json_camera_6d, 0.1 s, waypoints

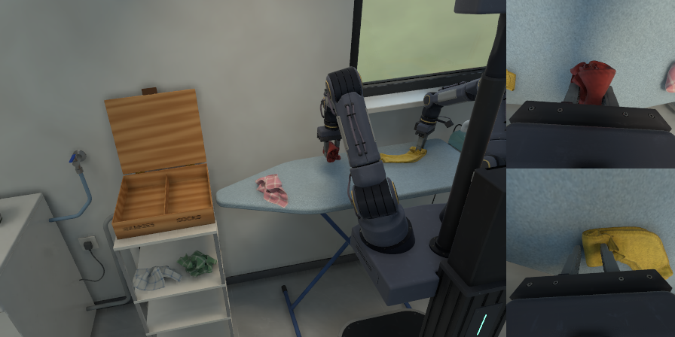R 759 -95 1638, -6 88 48, -67 32 -67, 34. L 320 -62 1476, 7 84 53, -98 16 -13, 31. Base. Camera 1745, -7 -84 -53
{"right": {"position": [0.759, -0.095, 1.638], "rotation": [0.738, 0.360, -0.571, -0.672, 0.318, -0.668], "gripper": 0.034}, "left": {"position": [0.320, -0.062, 1.476], "rotation": [0.192, 0.511, -0.838, -0.979, 0.161, -0.127], "gripper": 0.031}, "base": [0.000, 0.000, 0.000]}

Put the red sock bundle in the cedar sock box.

{"right": {"position": [0.759, -0.092, 1.639], "rotation": [0.738, 0.360, -0.571, -0.672, 0.319, -0.668], "gripper": 0.034}, "left": {"position": [0.320, -0.062, 1.476], "rotation": [0.192, 0.511, -0.838, -0.979, 0.161, -0.126], "gripper": 0.030}, "base": [0.000, 0.000, 0.000]}
